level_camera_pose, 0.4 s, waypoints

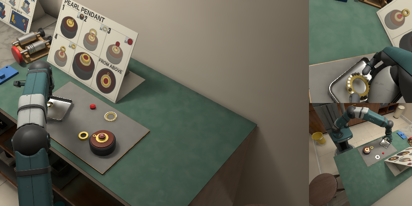R -406 1122 1119, -9 97 -24, 2 24 97, 28, tips 17 18 107, 16 77 108, 6 45 64. Camera 1164, 1 70 71, 100 -1 0
R398780530491597476502524597028t500500500i500500500m500500500

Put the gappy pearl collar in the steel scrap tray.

R398781530491597476502524597013t500515495i503484494m500500499
